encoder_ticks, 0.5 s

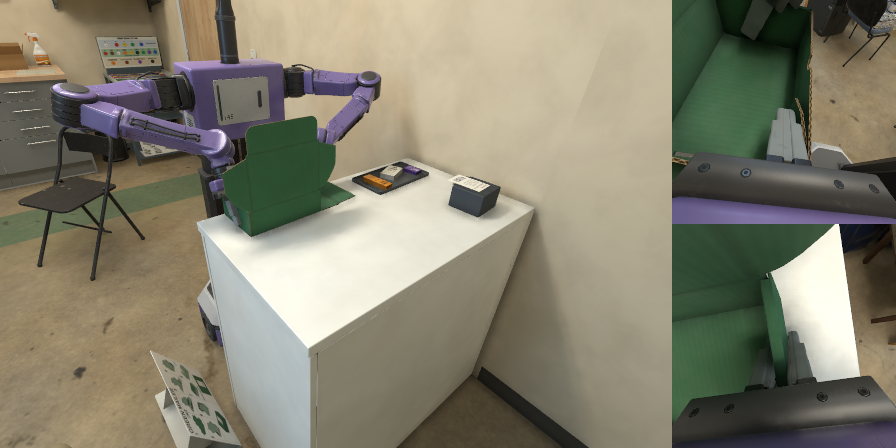R joints 103 60 61 126 37 73 53, 491 -203 929, 45 2 -89, 5 -100 1, 13. L joints 95 49 62 122 111 19 -47, 399 -11 948, 5 -82 -57, -100 -6 0, 0. Torso joints 782. Base. Camera 1309 -523 1442, -66 54 -52, 61 79 4
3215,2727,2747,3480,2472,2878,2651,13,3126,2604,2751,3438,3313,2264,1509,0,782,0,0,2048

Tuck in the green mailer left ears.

3214,2725,2745,3481,2460,2882,2663,7,3102,2670,2828,3409,3374,2384,1372,0,782,0,0,2048
